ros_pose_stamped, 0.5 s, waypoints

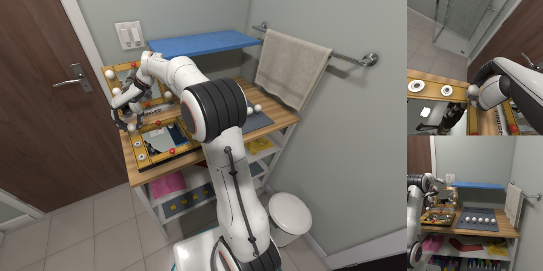R 649 244 91, -3 5 -100, 22 97 4, 33, tips 21 41 176, 34 95 178, 9 96 178, -14 61 79, -31 60 72. Base. Head -20 45. Camera 18 130 584, 67 -24 -71, -34 -94 0
pose: {position: {x: 0.6485, y: 0.2445, z: 0.0912}, orientation: {x: -0.113, y: -0.993, z: -0.021, w: 0.017}}
gripper: {position: 0.0325}
thumb: {thumb_x: 0.0215, thumb_y: 0.0414, thumb_z: 0.1765}
index: {index_x: 0.0340, index_y: 0.0950, index_z: 0.1782}
middle: {middle_x: 0.0090, middle_y: 0.0955, middle_z: 0.1778}
ring: {ring_x: -0.0142, ring_y: 0.0615, ring_z: 0.0794}
little: {little_x: -0.0313, little_y: 0.0597, little_z: 0.0721}
base: {forward: 0.0000, left: 0.0000, turn_left: 0.000}
head: {pan: -0.342, tilt: 0.784}

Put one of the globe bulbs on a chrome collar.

pose: {position: {x: 0.6479, y: 0.2438, z: 0.0894}, orientation: {x: -0.115, y: -0.993, z: -0.021, w: 0.018}}
gripper: {position: 0.0501}
thumb: {thumb_x: 0.0214, thumb_y: 0.0328, thumb_z: 0.1764}
index: {index_x: 0.0340, index_y: 0.1023, index_z: 0.1782}
middle: {middle_x: 0.0089, middle_y: 0.1035, middle_z: 0.1778}
ring: {ring_x: -0.0142, ring_y: 0.0608, ring_z: 0.0851}
little: {little_x: -0.0309, little_y: 0.0576, little_z: 0.0768}
base: {forward: 0.0001, left: 0.0000, turn_left: 0.000}
head: {pan: -0.341, tilt: 0.784}
